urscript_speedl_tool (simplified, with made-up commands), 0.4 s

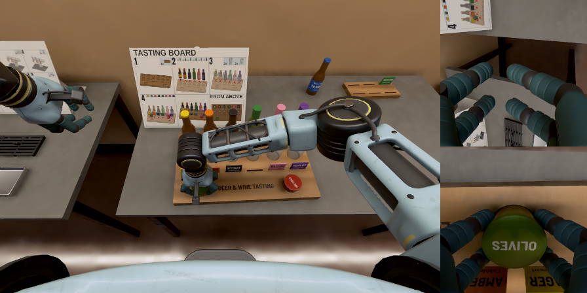R -62 595 225, 1 100 -1, -100 1 -4, 35, tips 19 -25 130, 19 26 131, -19 26 131, -19 -25 131. L -328 342 298, 0 92 39, 0 39 -92, 12, tips 19 1 128, 19 -27 131, -19 -27 131, -19 0 125. Base. Head 0 57. Camera 1466, 0 84 54, 100 0 0

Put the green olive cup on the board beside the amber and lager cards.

right: speedl(in_tool([0.000, 0.000, 0.002, 0.00, 0.00, 0.00]), a=5)
right: rq_move(209)
right: set_thumb([0.000, 0.000, 0.000])
right: set_index([0.001, 0.000, -0.002])
right: set_middle([0.003, 0.000, -0.002])
right: set_ring([0.003, 0.000, -0.002])
left: speedl(in_tool([0.000, 0.000, 0.000, 0.00, 0.00, 0.00]), a=5)
left: rq_move(226)
left: set_thumb([0.000, 0.000, 0.000])
left: set_index([0.000, 0.000, 0.000])
left: set_middle([0.000, 0.000, 0.000])
left: set_ring([0.000, 0.000, 0.000])
set_base([0.000, 0.000, 0.000])
set_head([0.00, 0.00])
